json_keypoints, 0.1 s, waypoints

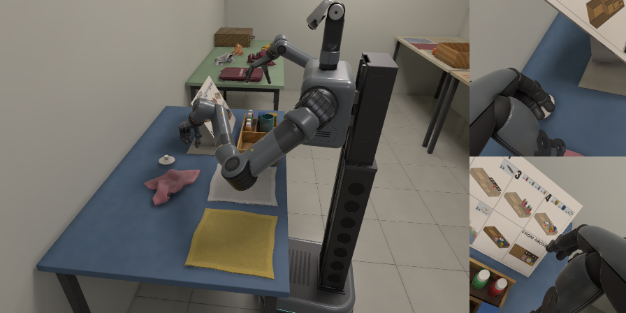R 372 -479 265, 0 0 -100, 100 0 0, 96, tips 17 -13 122, 29 106 123, 6 107 125, -18 107 121. L 569 24 134, -1 0 -100, -87 49 0, 38, tips 17 -19 123, 26 -74 125, 6 -74 124, -13 -40 66. Base. Camera 107 1134 789, 20 -83 -52, -97 -24 -1
{"right": {"points": [372.1, -479.3, 385.1, 314.1, -479.3, 265.1, 430.1, -479.3, 265.1], "thumb": [16.8, -12.7, 121.9], "index": [29.1, 106.0, 123.5], "middle": [5.6, 107.0, 124.6], "ring": [-18.0, 106.8, 121.1]}, "left": {"points": [569.3, 24.2, 254.4, 543.4, 38.2, 134.5, 593.9, 9.6, 134.3], "thumb": [17.1, -19.3, 123.5], "index": [26.0, -74.2, 124.5], "middle": [5.6, -73.6, 124.1], "ring": [-13.1, -39.9, 65.9]}, "base": [0.0, 0.0, 0.000]}

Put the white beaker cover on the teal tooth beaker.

{"right": {"points": [372.1, -479.4, 385.0, 314.1, -479.4, 265.0, 430.1, -479.4, 265.0]}, "left": {"points": [646.9, 24.7, 231.4, 620.5, 39.8, 111.3, 673.9, 8.5, 111.5], "thumb": [16.7, -17.3, 123.9], "index": [26.1, -75.7, 124.9], "middle": [5.6, -75.0, 124.5], "ring": [-13.1, -39.9, 67.3]}}
